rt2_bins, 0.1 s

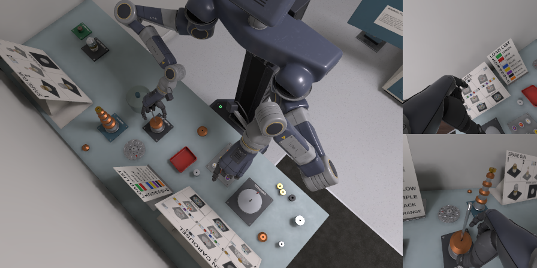R 422 -164 98, 26 33 -91, 77 -64 -1, 46, tips 16 5 125, 15 87 126, 6 44 65, -10 43 58, -22 41 52. L 427 248 411, 0 0 -100, -100 0 0, 72, tips 15 12 123, 15 -105 124, 6 -44 74, -10 -40 66, -21 -39 60. Base. Camera 633 339 1300, -23 -24 -94, -71 71 0

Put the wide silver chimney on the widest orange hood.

0 125 123 144 128 128 128 128 128 128 128 128 128 128 128 128 130 128 126 129 129 127 130 128 128 128 128 128 128 64 128 128 128 128 128 128 128 128 128 128 128 128 128 128 128 128 128 128
